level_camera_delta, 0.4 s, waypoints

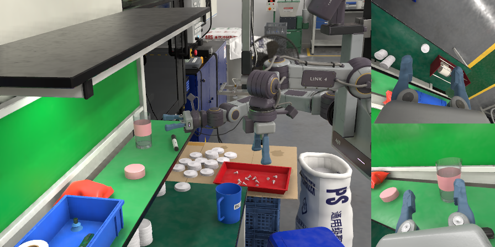R -88 528 1505, -99 3 -13, -13 -12 98, 72. L 173 443 1005, 0 100 0, 11 0 -99, 72. Base. Camera 937, -1 33 94, 100 4 0

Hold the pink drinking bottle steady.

R498508525486511502500 L500500500 B500500500
